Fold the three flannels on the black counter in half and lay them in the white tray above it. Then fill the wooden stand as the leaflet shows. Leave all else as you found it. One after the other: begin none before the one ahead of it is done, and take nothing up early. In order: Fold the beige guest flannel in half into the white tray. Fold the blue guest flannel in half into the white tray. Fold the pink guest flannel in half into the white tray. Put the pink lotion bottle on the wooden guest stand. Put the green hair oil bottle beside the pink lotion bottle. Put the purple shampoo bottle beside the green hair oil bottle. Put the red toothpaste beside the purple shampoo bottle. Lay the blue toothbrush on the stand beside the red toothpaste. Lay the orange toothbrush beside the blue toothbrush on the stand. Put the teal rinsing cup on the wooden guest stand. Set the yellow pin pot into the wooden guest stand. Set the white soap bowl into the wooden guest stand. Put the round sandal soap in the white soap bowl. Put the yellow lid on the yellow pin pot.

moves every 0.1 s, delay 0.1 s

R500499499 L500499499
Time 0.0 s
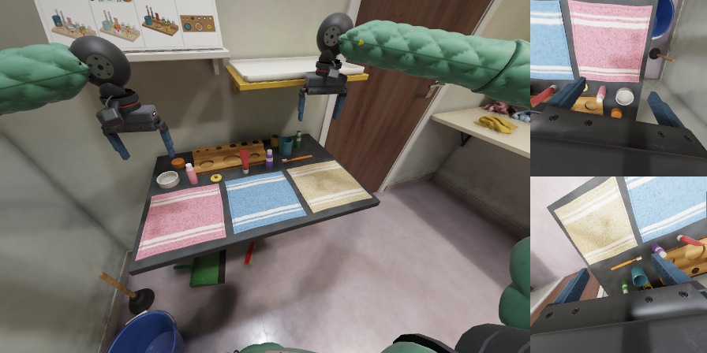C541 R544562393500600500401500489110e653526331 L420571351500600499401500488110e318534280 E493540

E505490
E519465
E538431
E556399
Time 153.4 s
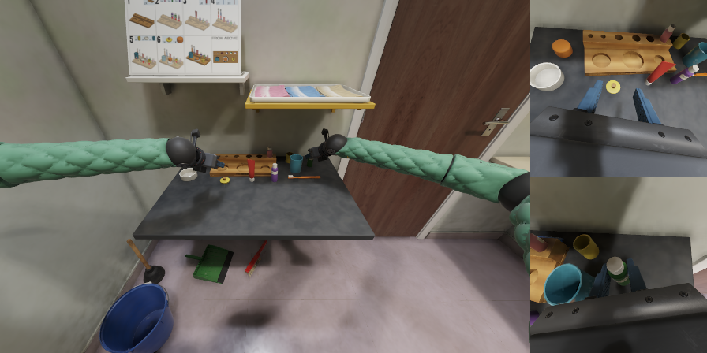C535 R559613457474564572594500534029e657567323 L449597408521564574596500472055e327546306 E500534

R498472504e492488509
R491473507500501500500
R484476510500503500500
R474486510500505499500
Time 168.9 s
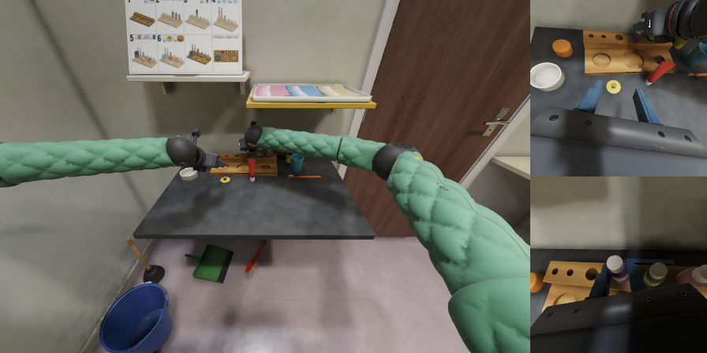C535 R478610467480565574597500526029e597567359 L449597408522564574596500472055e328546305 E500534

R501508499
R501505499
R501502499
R501501499
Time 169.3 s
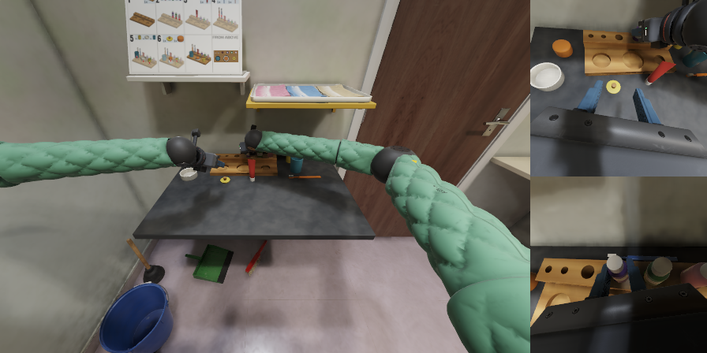C535 R478614467480565574597500526029e596569359 L449597408522564574596500472055e328546305 E500534

R501500499
hold
hold
R501500499500500500512
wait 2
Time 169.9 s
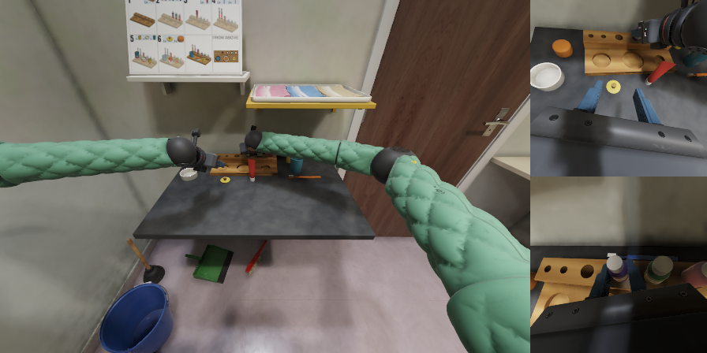C535 R478614467480564574597500526032e596570359 L449597408522564574596500472055e328546306 E500534

hold
hold
hold
hold
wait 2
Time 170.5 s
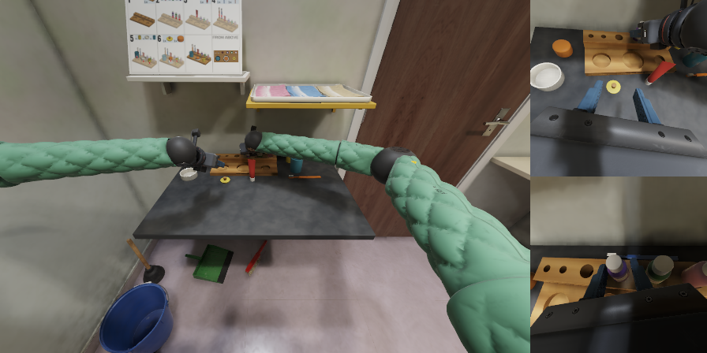C535 R478615467480564574597500526041e596570359 L449597408522564574596500472055e328546306 E500534

R501497498
R501494496
R502489494
R503485492
R503481490
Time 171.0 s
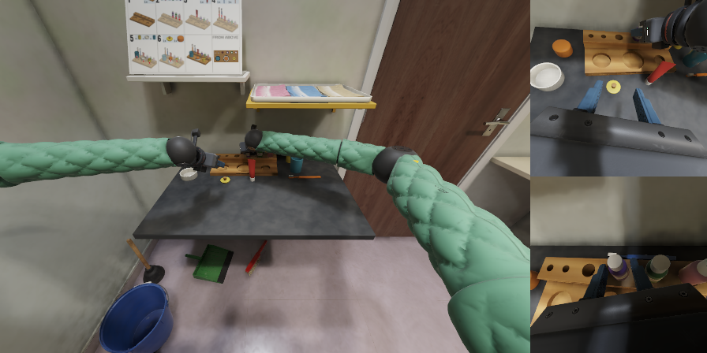C535 R478612466480564574597500526041e597569359 L449597408522564574596500472055e328546305 E500534

R503479489
R505478488
R508480487500499500497e508490498
R513482486e513491496
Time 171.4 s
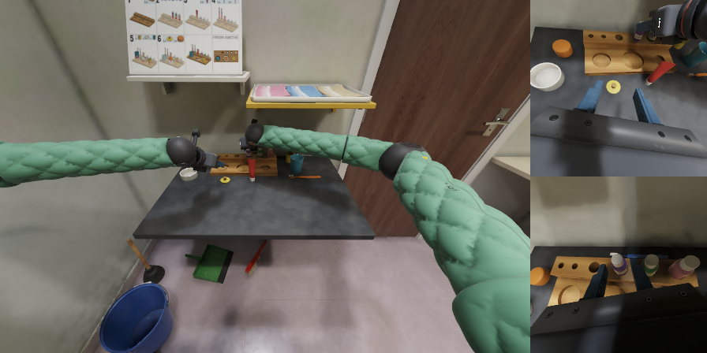C535 R480603461480564574596500526040e602564358 L449597408522564574596500472055e328546305 E500534

R519483483500498500497
R525488479499495500500
R529494477498493500500
R532499474497491499500
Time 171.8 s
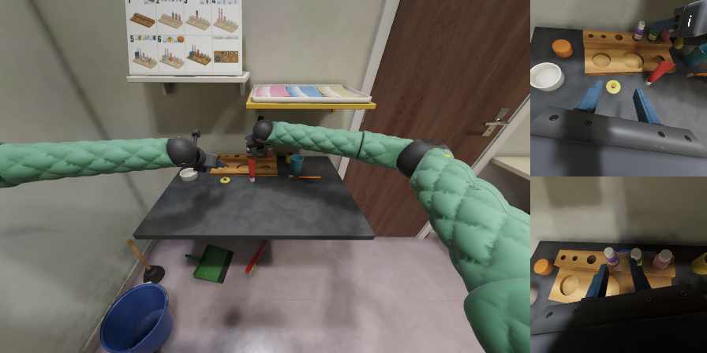C535 R488599454476565573595500531037e611562355 L449597408522564574596500472055e328546306 E500534

R532503472497489499496 L501498499
R532507470496487498500e538501480
R532510469495486498500e537498479
R531510470495485497500
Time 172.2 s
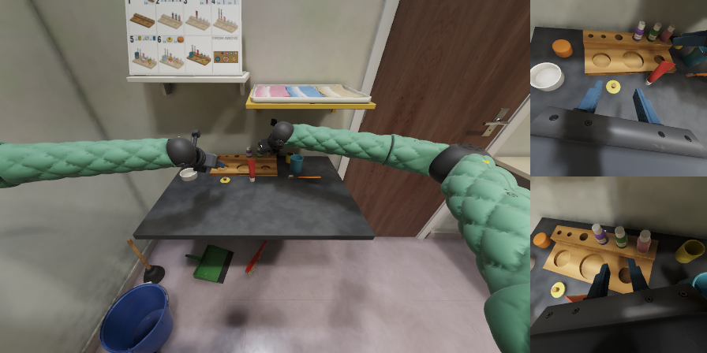C535 R501602442467569565589500546033e628562346 L449597408522564574596500472055e328546306 E500534

R530511472495485497500
R529509476495485496500
R528510480495485494497
R524509486495485492500
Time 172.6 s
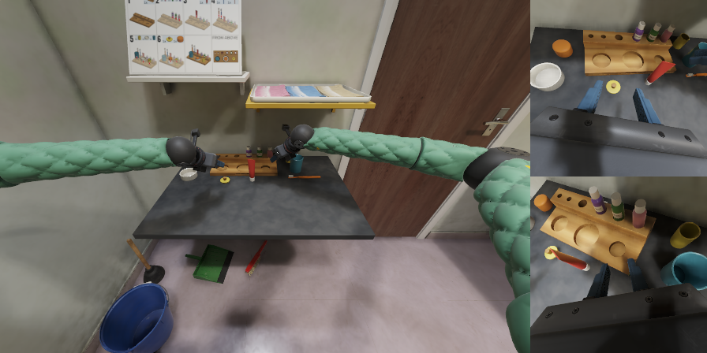C535 R513606432458574552577499563033e642560337 L449597408522564574596500472055e328546306 E500534

R522509489494485491500
R522508491494485491500e503495498
R522508491495485491500e502496499
R523508491495485491500
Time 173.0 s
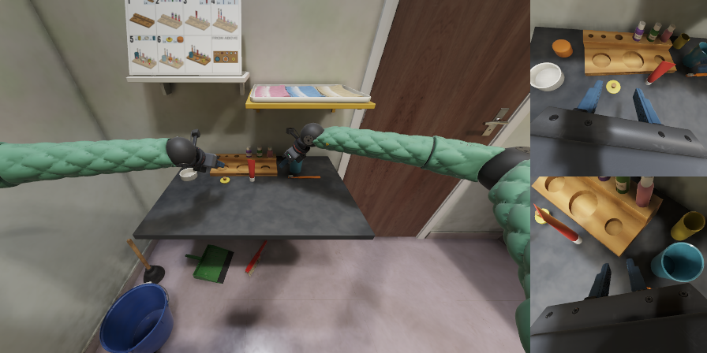C535 R522611427459583537561496579030e647558333 L449597408522564574596500472055e328546306 E500534

R522509491494486491497
R522508492495486490497
R522507493496486490500
R521506495496486489500
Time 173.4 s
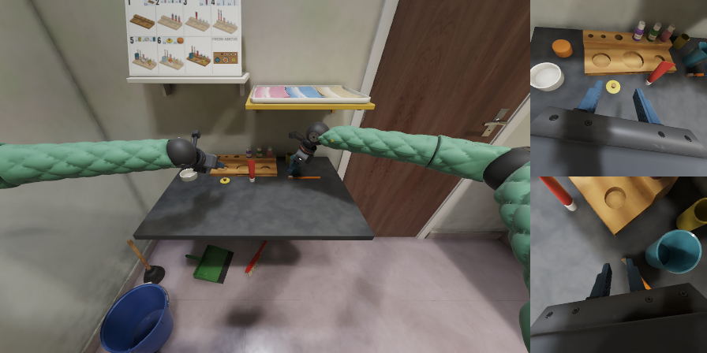C535 R531615424464591523543494590027e649557332 L449598408521564574596500472055e328546306 E500534

R521506499497487488500
R519505502498488487500
R520504504499488486500
R519503505500488486500
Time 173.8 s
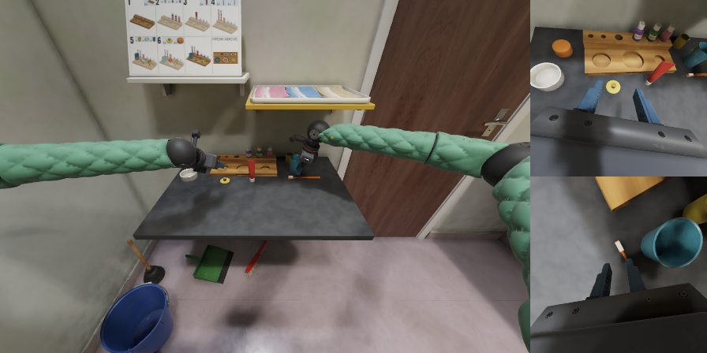C535 R540618424477597513524492597027e647555333 L449598408521564574596500472055e328546306 E500534

R518503505500489486500
R517503505500490488500e485491511
R515503504500491489500e486493510
R511501503500494492500
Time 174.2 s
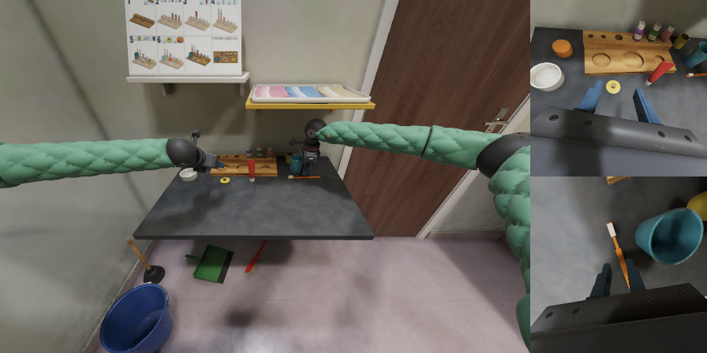C535 R547619427494599510506490599027e644549335 L449597408521564574596500472055e328545306 E500534

R507499502500496495500
hold
hold
hold
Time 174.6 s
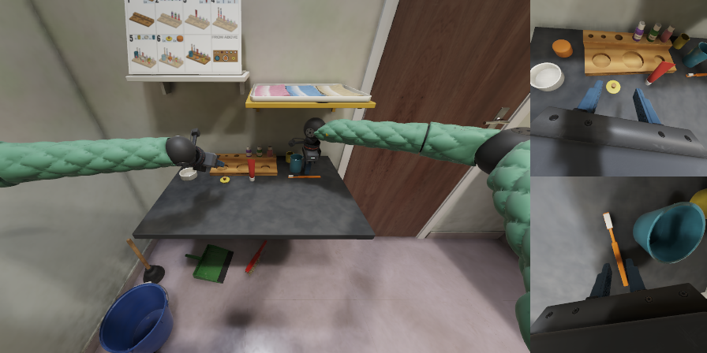C535 R549619428499599510500490599027e642547336 L449596408522564574596500472055e328546305 E500534

hold
hold
R500499499
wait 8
L507500500
L514502501
R501499499 L526504504
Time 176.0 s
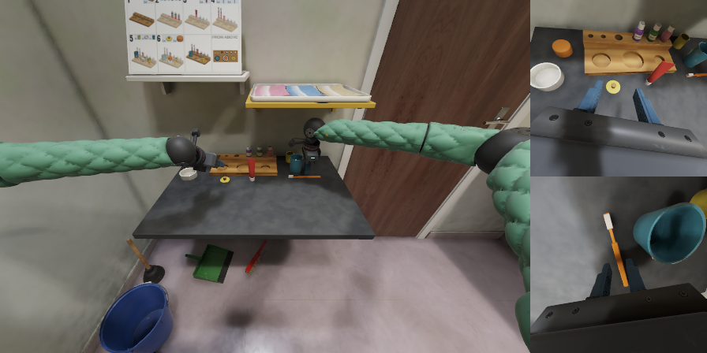C535 R549619428499599510500490599027e642548337 L450597408522564574596500472055e328546306 E500534

L535506506500499500500
L542508506
L544509506
L542509507e537502538
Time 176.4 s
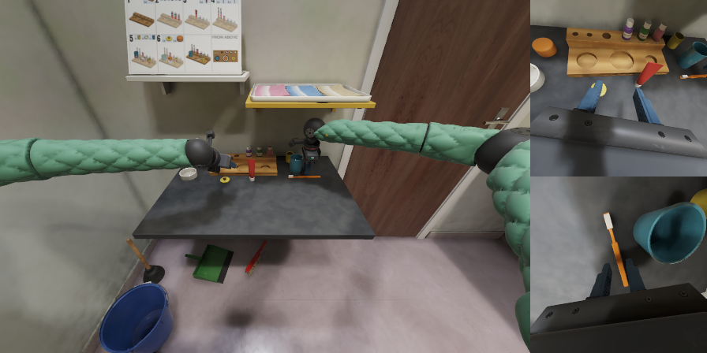C535 R549619428499599510500490599027e642548336 L463600410521564574596500473055e337547318 E500534

L540509507500499500497e537502536
L532509508e531506529
L524511510
L514511512
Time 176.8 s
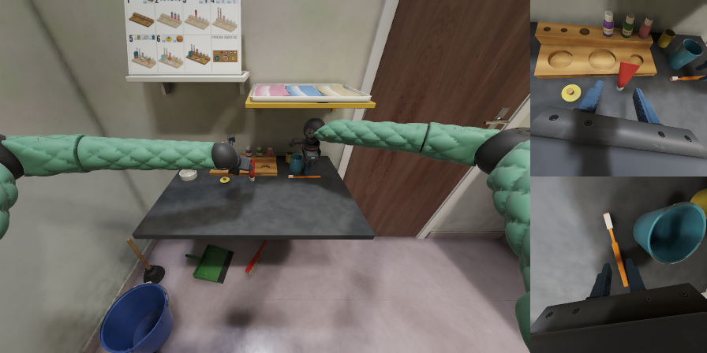C535 R549620428499599510500490599027e642548336 L479605414520564574596500474052e350547331 E500534

L507512514500500500497
L504512515
L503512515
L504511514
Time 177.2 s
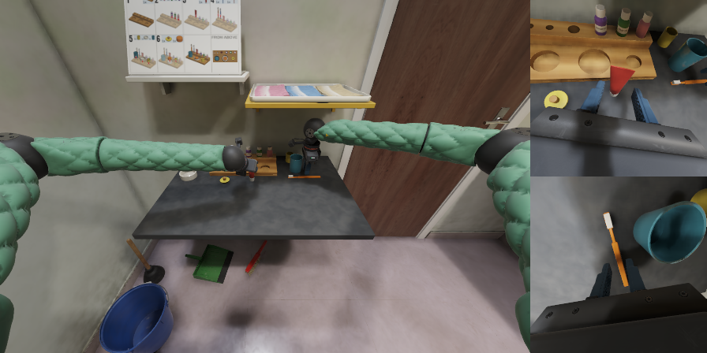C535 R549620428499599510500490599027e642548336 L483610420520565574597500474049e356551336 E500534

L504510512
L503508509
L501505506
hold
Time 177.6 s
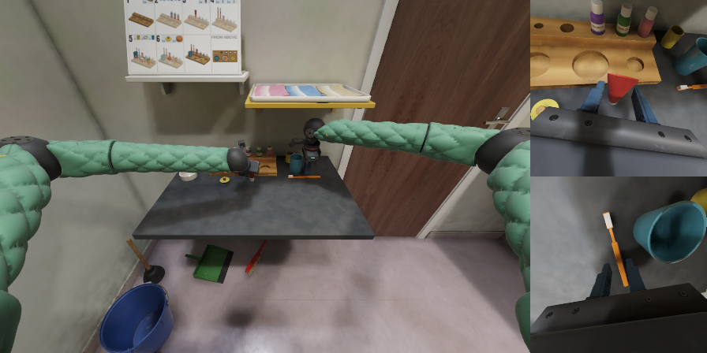C535 R549620427499599510500490599027e642548336 L485615425520565574596500474049e359553338 E500534

hold
L500498499
hold
hold
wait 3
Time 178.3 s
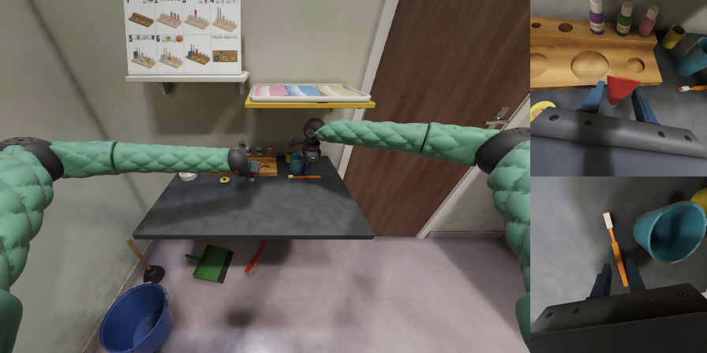C535 R549620427499599510500490599027e642548336 L485616426520565574596500474049e359554339 E500534

hold
L500498499500500500492
L499498499
hold
L499499499
L499499499501500500479
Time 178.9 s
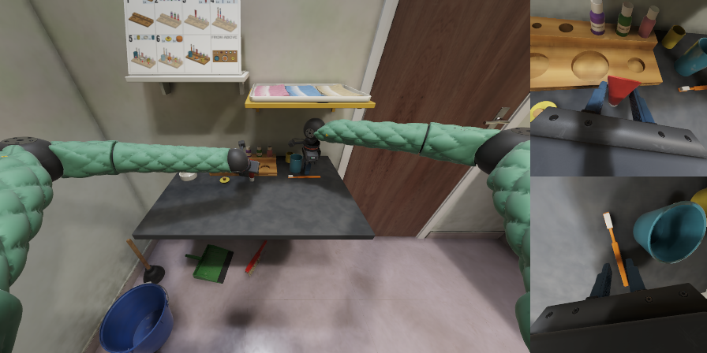C535 R549620427499599510500490599027e642548336 L485616426520565574596500474041e359554339 E500534

hold
L500499499500500500500
hold
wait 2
L499496499
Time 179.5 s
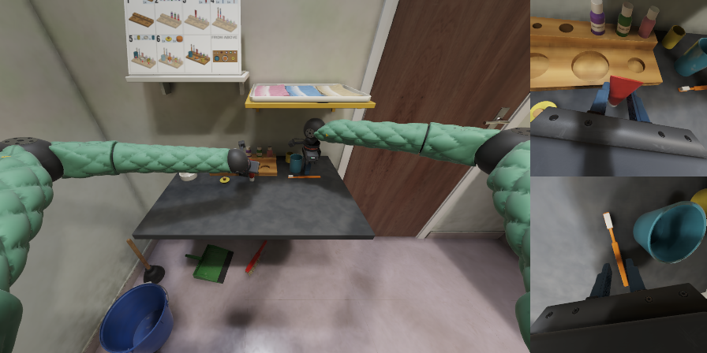C535 R549620428499599510500490599027e642548336 L485616426520564574596500474031e359554339 E500534

L499492499
L500486500
L500481500
L498477502
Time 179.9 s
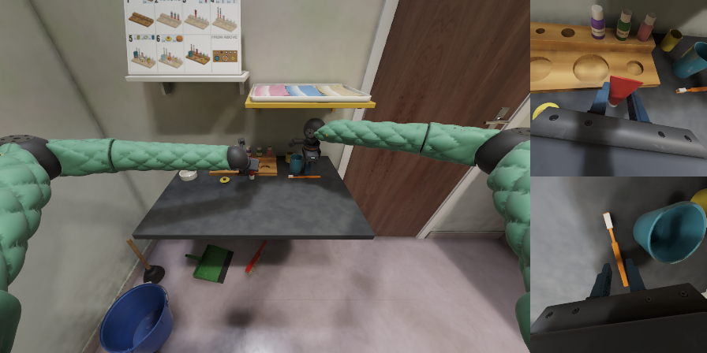C535 R549620427499599510500490599027e642548336 L485612426520564574596500474031e359552338 E500534

L495474506
L491475513500499500500
L488478518500498500500
L483483524500495500500
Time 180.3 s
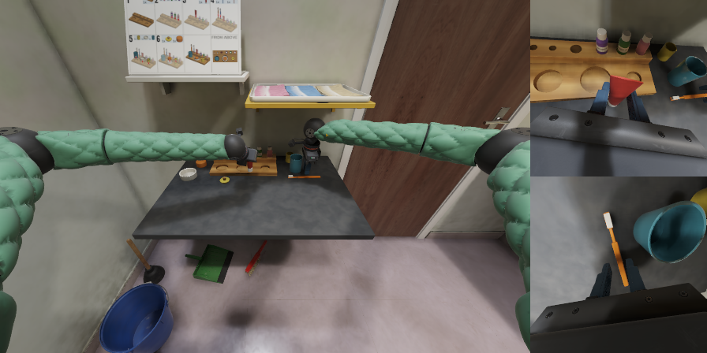C535 R549619428499599510500490599027e642548336 L482603431519564574597500474031e358548337 E500534

L479490529500493500500
L476496531501492500500e508500506
L476498532501492500500
L476497532501492500500
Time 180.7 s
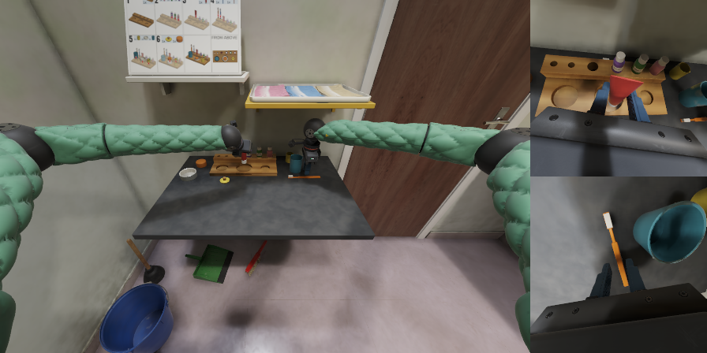C535 R549620427499599510500490599027e642548336 L473600443512564576599500484031e359546337 E500534

L477498532500492500500
L481498530500493500500
L485498529500494500500
L488499527501495500500
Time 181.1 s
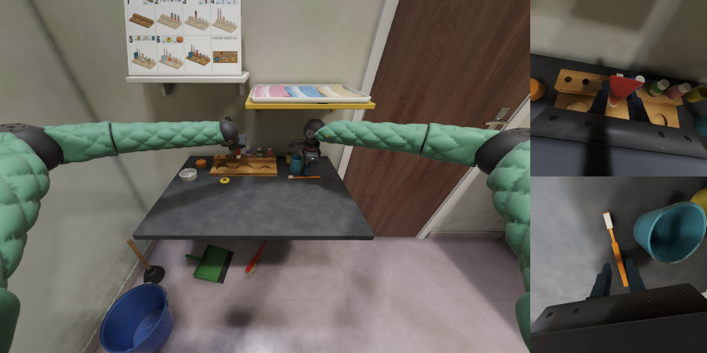C535 R549620427499599510500490599027e642548336 L465600457504565576600500494031e361546339 E500534

L491500524501497500500
L494503517500498500500
L496504510
L498505504
